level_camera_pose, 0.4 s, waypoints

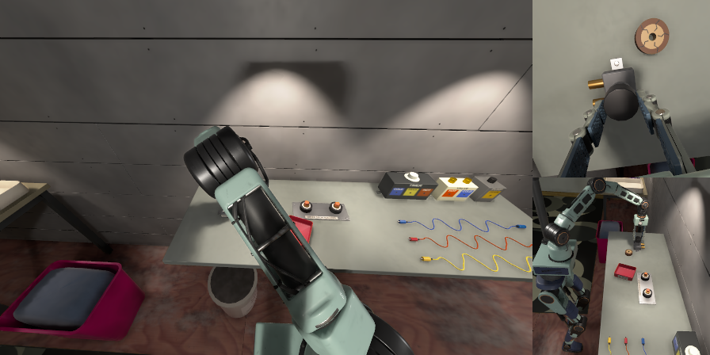R -172 591 543, -1 100 0, 6 0 -100, 49. Base. Camera 686, 0 65 76, 100 0 0
R457648386499600500506500400049 B500500500

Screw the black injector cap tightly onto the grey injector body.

R457648386500600499426499432037
